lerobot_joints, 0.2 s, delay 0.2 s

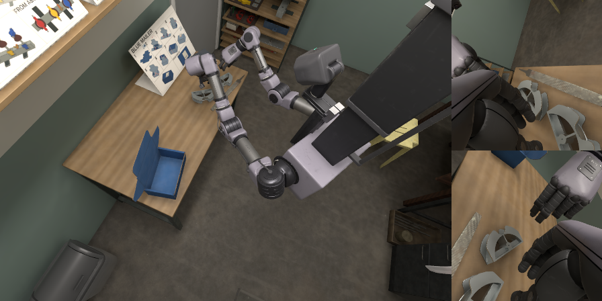R joints 68 -8 61 33 -105 -73, 694 -91 986, 29 1 -96, -1 100 0, 24, tips 15 27 125, 22 66 126, 5 67 125, -11 40 66, -27 37 60. L joints 64 -13 69 27 -111 -78, 670 71 986, 34 5 -94, 10 99 9, 24, tips 15 -27 125, 22 -66 125, 5 -67 126, -11 -40 66, -27 -38 60. Torso joints 316. Base. Camera -5 575 1940, 28 -33 -90, -61 -79 10
{"right_j1.pos": 67.8, "right_j2.pos": -8.2, "right_j3.pos": 60.7, "right_j4.pos": 33.3, "right_j5.pos": -105.1, "right_j6.pos": -73.5, "right_grip.pos": 25, "right_thumb_x.pos": 14.9, "right_thumb_y.pos": 27.3, "right_thumb_z.pos": 124.8, "right_index_x.pos": 22.2, "right_index_y.pos": 66.5, "right_index_z.pos": 125.6, "right_middle_x.pos": 5.0, "right_middle_y.pos": 66.6, "right_middle_z.pos": 125.4, "right_ring_x.pos": -11.3, "right_ring_y.pos": 39.9, "right_ring_z.pos": 66.5, "right_little_x.pos": -27.0, "right_little_y.pos": 37.2, "right_little_z.pos": 59.8, "left_j1.pos": 64.3, "left_j2.pos": -13.0, "left_j3.pos": 68.6, "left_j4.pos": 26.5, "left_j5.pos": -110.9, "left_j6.pos": -77.9, "left_grip.pos": 25, "left_thumb_x.pos": 15.0, "left_thumb_y.pos": -27.1, "left_thumb_z.pos": 124.6, "left_index_x.pos": 22.2, "left_index_y.pos": -66.2, "left_index_z.pos": 125.2, "left_middle_x.pos": 5.0, "left_middle_y.pos": -66.8, "left_middle_z.pos": 125.6, "left_ring_x.pos": -11.3, "left_ring_y.pos": -40.2, "left_ring_z.pos": 66.4, "left_little_x.pos": -27.0, "left_little_y.pos": -37.6, "left_little_z.pos": 59.8, "t1.pos": 315.8, "forward.pos": 0.0, "left.pos": 0.0, "turn_left.pos": 0.0}

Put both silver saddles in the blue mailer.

{"right_j1.pos": 65.8, "right_j2.pos": -7.6, "right_j3.pos": 57.0, "right_j4.pos": 32.6, "right_j5.pos": -100.4, "right_j6.pos": -76.7, "right_grip.pos": 25, "right_thumb_x.pos": 14.9, "right_thumb_y.pos": 27.2, "right_thumb_z.pos": 124.9, "right_index_x.pos": 22.3, "right_index_y.pos": 66.6, "right_index_z.pos": 125.6, "right_middle_x.pos": 5.0, "right_middle_y.pos": 66.8, "right_middle_z.pos": 125.5, "right_ring_x.pos": -11.2, "right_ring_y.pos": 40.2, "right_ring_z.pos": 65.9, "right_little_x.pos": -27.1, "right_little_y.pos": 37.1, "right_little_z.pos": 59.8, "left_j1.pos": 65.3, "left_j2.pos": -10.9, "left_j3.pos": 58.6, "left_j4.pos": 32.4, "left_j5.pos": -107.1, "left_j6.pos": -85.8, "left_grip.pos": 26, "left_thumb_x.pos": 14.6, "left_thumb_y.pos": -26.8, "left_thumb_z.pos": 124.4, "left_index_x.pos": 22.0, "left_index_y.pos": -66.9, "left_index_z.pos": 125.2, "left_middle_x.pos": 5.0, "left_middle_y.pos": -66.8, "left_middle_z.pos": 125.6, "left_ring_x.pos": -11.3, "left_ring_y.pos": -40.2, "left_ring_z.pos": 66.5, "left_little_x.pos": -27.0, "left_little_y.pos": -38.3, "left_little_z.pos": 59.3, "t1.pos": 315.8, "forward.pos": 0.1, "left.pos": 0.1, "turn_left.pos": 0.0}
